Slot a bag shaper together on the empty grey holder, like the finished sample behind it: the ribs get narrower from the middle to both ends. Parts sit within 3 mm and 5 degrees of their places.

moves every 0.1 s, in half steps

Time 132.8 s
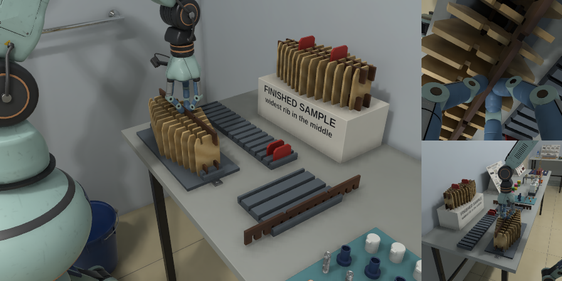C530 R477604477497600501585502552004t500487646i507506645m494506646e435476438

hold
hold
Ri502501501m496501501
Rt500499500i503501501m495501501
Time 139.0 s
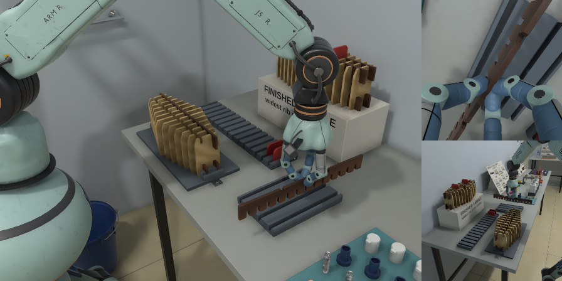C530 R542611407501600501454500589000t500488645i506504645m496504645e472497411

R457432539498534501500
R453440544500538500500
R450446547501538502500
R445462550500538503500
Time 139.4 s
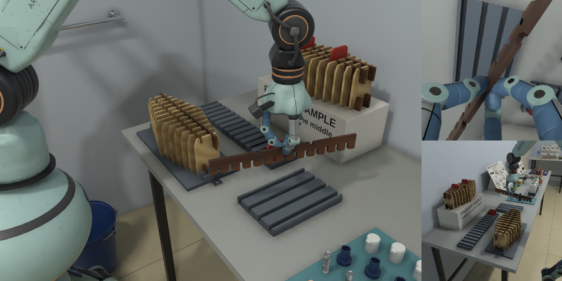C530 R532597416501600500480500598000t500488645i506504645m496504645e460485415

R440478554500536503500
R437490559498536501500
R433498561500538500500
R432500560501538502500
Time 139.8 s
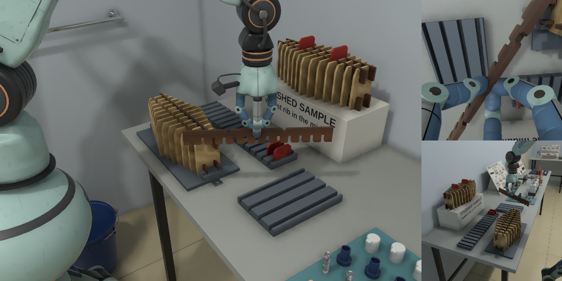C530 R518595429501600499509501600000t500488645i506504645m496504645e450478420

R432500560501538502500
R432500560500536503500
R433500561500536503500
R433500561501538502500
